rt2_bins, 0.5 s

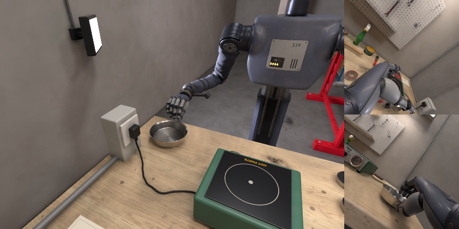R 395 -344 51, 78 11 -61, 61 8 79, 26, tips 15 27 125, 21 69 125, 4 67 125, -12 66 122, -28 70 109. L 474 140 285, 29 -96 -8, -96 -29 1, 96, tips 15 12 123, 21 -106 124, 4 -106 125, -13 -107 122, -28 -104 102. Camera 1013 -28 475, -75 -42 -50, -47 88 -3

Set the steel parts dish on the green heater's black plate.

0 139 130 113 128 128 128 231 128 134 128 128 123 128 128 122 128 128 121 127 128 121 128 128 128 128 128 128 128 0 128 128 128 128 128 128 128 128 128 128 128 128 128 128 128
